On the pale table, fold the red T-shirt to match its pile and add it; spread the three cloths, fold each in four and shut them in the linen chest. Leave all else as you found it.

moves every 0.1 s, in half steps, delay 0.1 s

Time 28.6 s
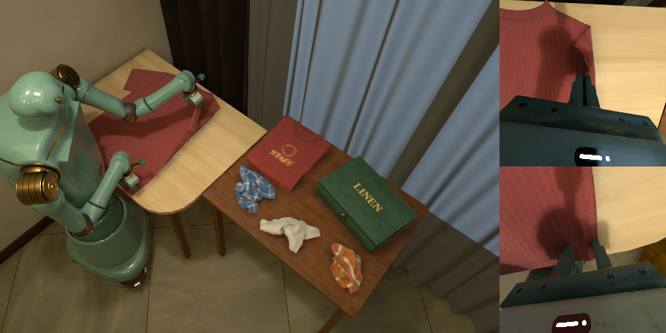C558 R372901479500600501575500434030e339865417 L446876581522596517560501420004e370848547

R490504504
R490504504500500500492
R490504506
R490504506500500500495
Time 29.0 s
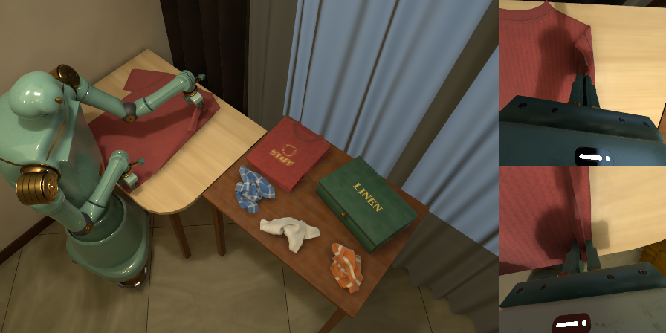C558 R370901480500600500575500434014e338865418 L446876581522596517560501420004e370848547

R490504504
R490504504
R492504504
R494504504
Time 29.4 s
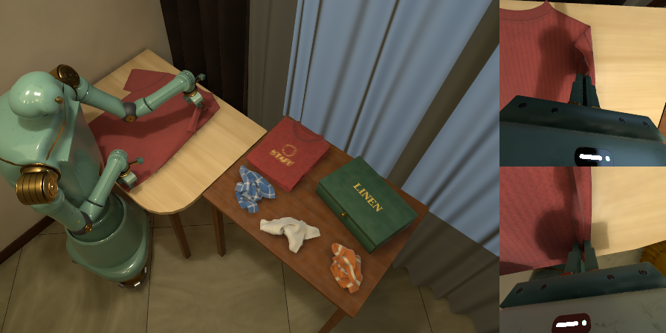C558 R369901481501600500575500434008e337865419 L446876581522596517560501420004e370848547

R494504502
hold
hold
hold
